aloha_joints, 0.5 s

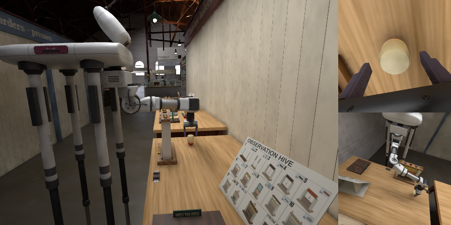R joints -7 86 -102 81 -93 77 -2, 640 424 95, 1 0 -100, 100 0 1, 85. Torso joints 673. Base. Camera 415 -965 560, 4 98 -19, 100 -4 -3
[-0.114, 1.500, -1.789, 1.413, -1.615, 1.345, -0.034, 0.77, 0.673, 0.000, 0.000, 0.000]

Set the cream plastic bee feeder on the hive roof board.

[-0.120, 1.482, -1.802, 1.401, -1.629, 1.328, -0.036, 0.77, 0.673, 0.000, 0.000, 0.000]
